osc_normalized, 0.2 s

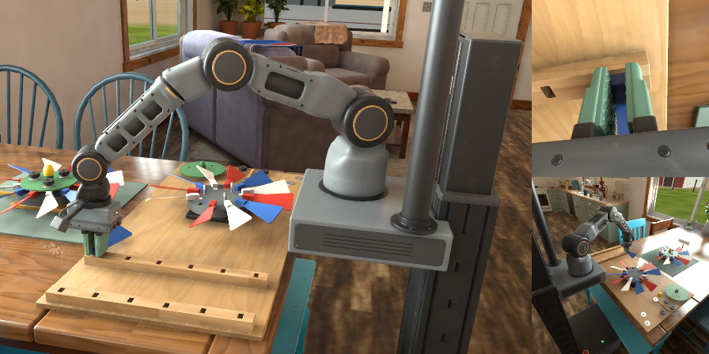R 589 211 812, 1 4 -100, 100 0 1, 13. Base. Camera 78 1111 1353, 15 -92 -35, -98 -18 4

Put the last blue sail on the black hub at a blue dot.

[-0.001, -0.006, 0.077, 0.000, 0.000, 0.000, 1.00, 0.000, 0.000, 0.000]
